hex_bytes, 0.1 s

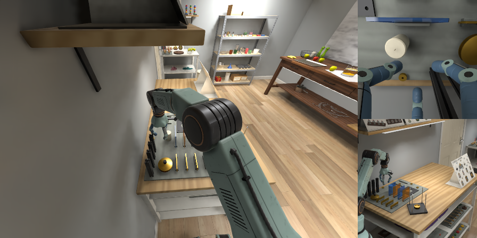R -103 539 480, 0 100 0, -44 0 -90, 54, tips 0 -35 146, 30 17 147, -30 18 146. Base. Head -5 41. Camera 657, 0 66 75, 100 0 0

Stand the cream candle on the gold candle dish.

8008008008008008009E9800800800800800800800800800800800800800800
